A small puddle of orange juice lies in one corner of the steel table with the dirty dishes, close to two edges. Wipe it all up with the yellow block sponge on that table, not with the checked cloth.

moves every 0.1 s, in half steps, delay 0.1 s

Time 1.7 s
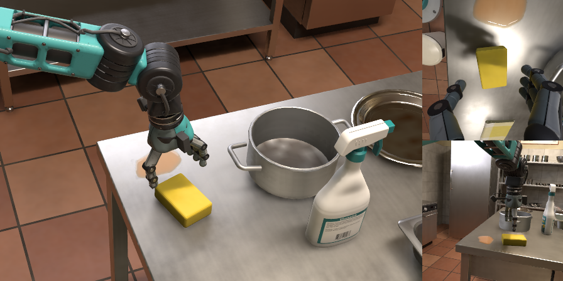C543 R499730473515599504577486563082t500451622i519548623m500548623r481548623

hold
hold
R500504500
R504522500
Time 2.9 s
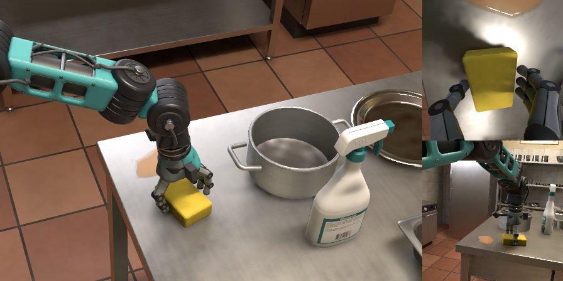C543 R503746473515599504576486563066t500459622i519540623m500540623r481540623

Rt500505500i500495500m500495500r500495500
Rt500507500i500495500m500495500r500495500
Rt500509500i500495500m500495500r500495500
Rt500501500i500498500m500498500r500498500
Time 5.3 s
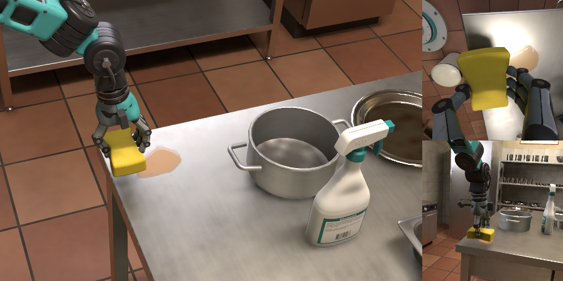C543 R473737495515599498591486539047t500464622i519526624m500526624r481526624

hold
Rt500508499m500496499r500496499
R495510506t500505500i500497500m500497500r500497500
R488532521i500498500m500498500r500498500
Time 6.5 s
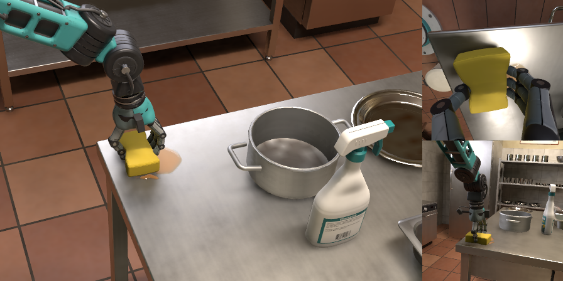C543 R481746504516599499591486539046t500464621i519525623m500525623r481525623

R546502517t500512499i500495499
R547502515t500509500m500496500r500497500
R547502515t500506500i500498500m500498500
R546502517t500504500r500499500
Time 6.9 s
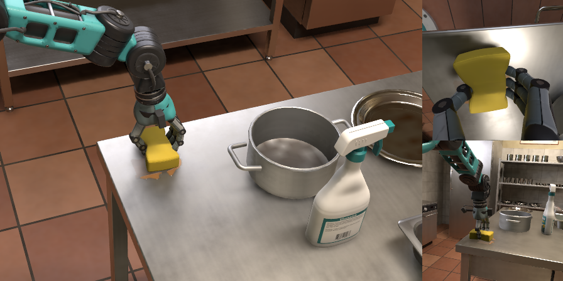C543 R491746508516599499591486539042t500467622i519524623m500524623r481524623

R541502509t500504500i500499500
R537502492t500503500m500499500
R531502473
R525502460
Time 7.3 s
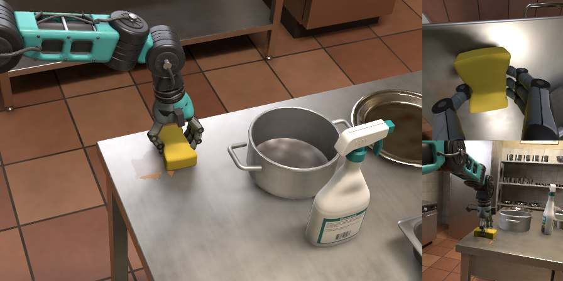C543 R500746508516599499591486539045t500465622i519525623m500525623r481525623

R507502456i500498500r500498500
R480504462
R459502467t500506499i500497499
R447502472t500507499i500496499m500496499r500496499
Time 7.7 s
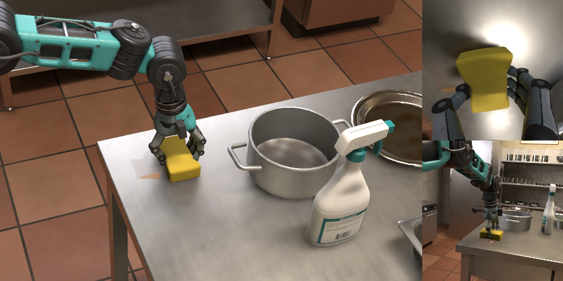C543 R499746500516599499591486539046t500465622i519526624m500526623r481526623

R444502476
R444502478
R444502478t500505500m500497500r500497500
R444502478t500504500i500497500
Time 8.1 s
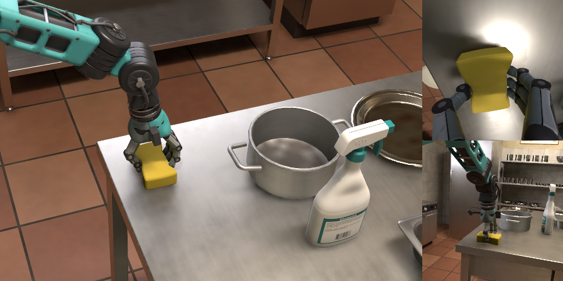C543 R487746495516599499591486539044t500466622i519526623m500525623r481526623

R448490482
R455466491t500503500m500497500
R465454504
R473458523
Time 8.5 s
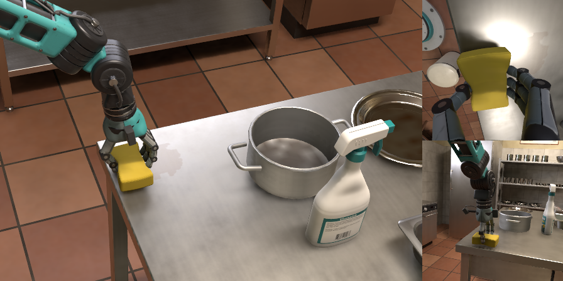C543 R476742491516599499591486539046t500465622i519526624m500526624r481526624

R481474528t500506499
R492488517t500508499i500496499m500496499r500496499
Ri500495499
hold
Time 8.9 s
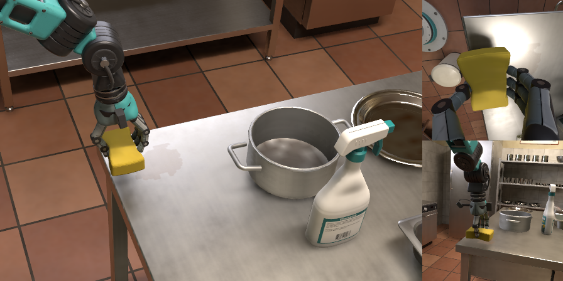C543 R473737496516599499591486539045t500465622i519526624m500526624r481526624

R500500500t500506499i500496499
R511500491500498500500t500505500i500497500m500498500r500498500
R533498474500490500500t500504500i500498500
R555496456500482500500
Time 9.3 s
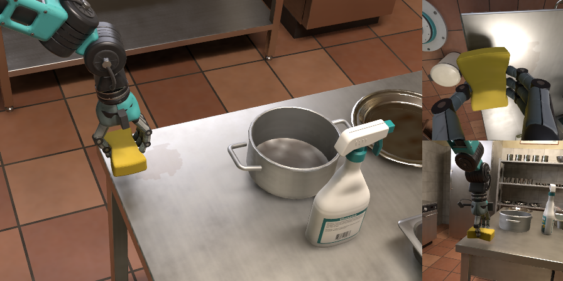C543 R475737494516599499590486541045t500465622i519526623m500525623r481525623

R570494448502478500500t500504500
R579494440500476500500
R581498439500476500500t500506499
R575508444500478500500t500507499i500496499m500496499r500496499
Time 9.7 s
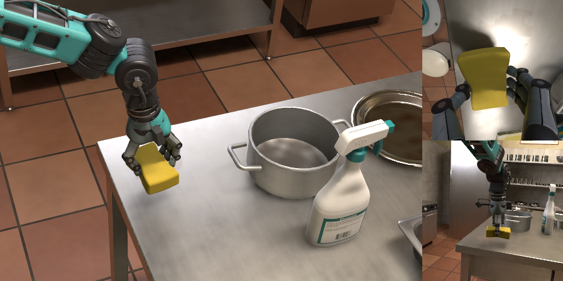C543 R491736483515599502582486555046t500464622i519526624m500526624r481526624

R562530453500484500500t500508499
R544544467500490498500t500507499
R524544481t500505500
R509532493i500498500m500498500r500498500
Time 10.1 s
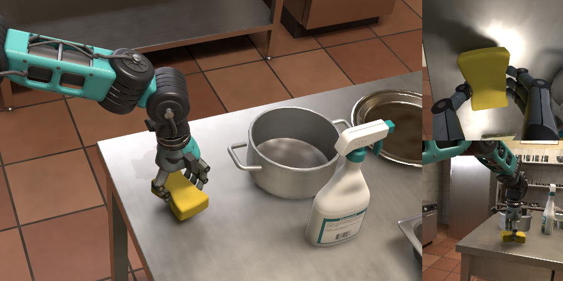C543 R503742474515599504576486563045t500465622i519525623m500525623r481525623

R502516498t500504500
R500504500
hold
Ri500497499
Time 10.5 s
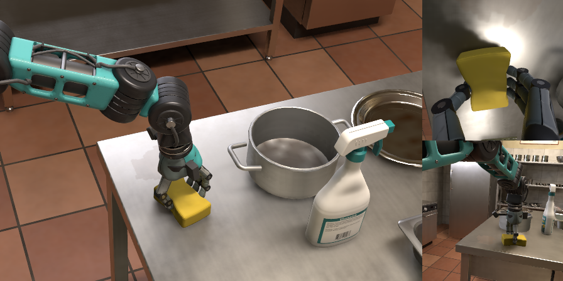C543 R504745473516599503576486563046t500465622i519526624m500526624r481526624

Rt500504500i500499500m500499500r500499500
Rt500497500i500507500m500508500r500507500
Rt500489500i500518500m500518500r500518500
Rt500486500i500520499m500521499r500521499
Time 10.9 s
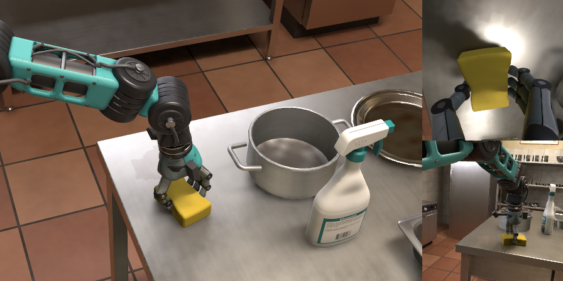C543 R503745474516599503576486563053t500462622i519530624m500530624r481530624

Rt500487500i500518499m500518499r500518499
Rt500492500i500509499m500509499r500509499
Rt500497499
hold
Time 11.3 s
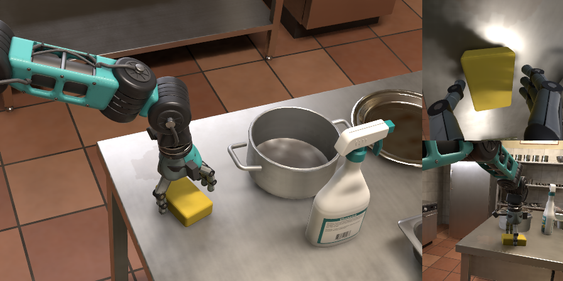C543 R503745474516599503576486563084t500450622i519549623m500549623r481549623

hold
hold
R498488500t500498500i500501500m500502500r500502500
R494460499t500495500i500505500m500505500r500505500
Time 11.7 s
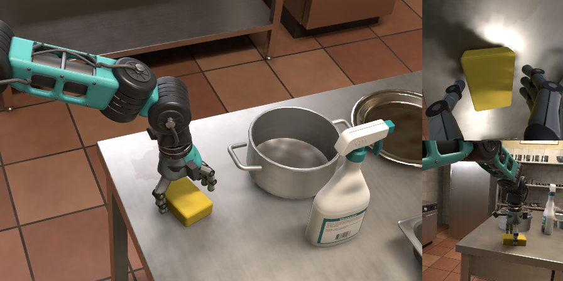C543 R503745474516599503576486563084t500450621i519549623m500549623r481549623

R486434498t500491500i500508500m500508500r500508500
R478418496
R470412495
R464416496
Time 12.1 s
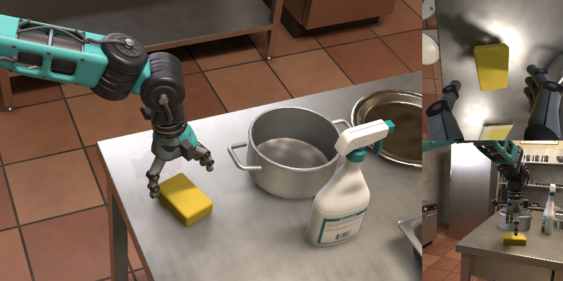C543 R500730473516599503576485563099t500442621i519556623m500556623r481556623

R466426496500500502500
R472442497
R480462498
hold
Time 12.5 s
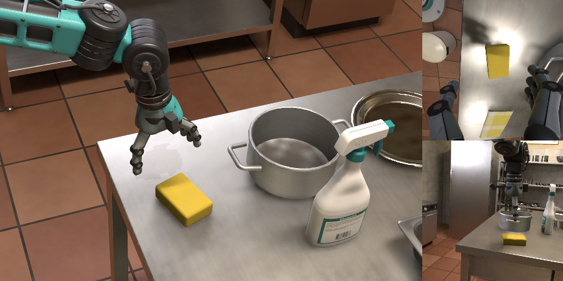C543 R493716472515599503576486563101t500441621i519557623m500557623r481557623

R500498500
hold
R500500500
hold
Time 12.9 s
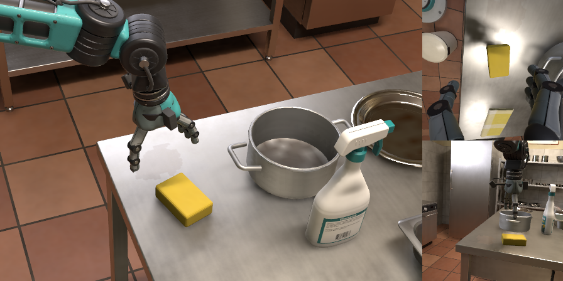C543 R493715472515599503576486563101t500441621i519557623m500557623r481557623

hold
hold
hold
hold
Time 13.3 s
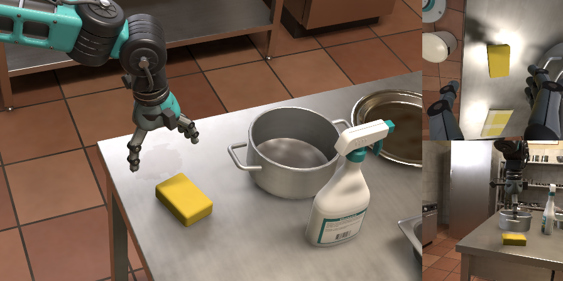C543 R492715472515599503576486563101t500441621i519557623m500557623r481557623

hold
hold
hold
hold
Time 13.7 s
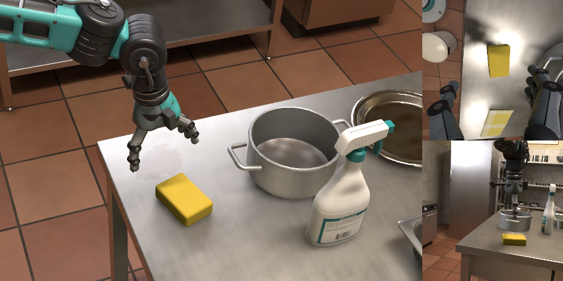C543 R492715472515599503576486563101t500441621i519557623m500557623r481557623

hold
hold
hold
hold
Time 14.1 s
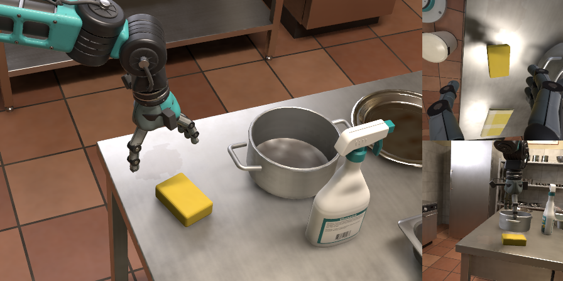C543 R492715472515599503576486563101t500441621i519557623m500557623r481557623

done
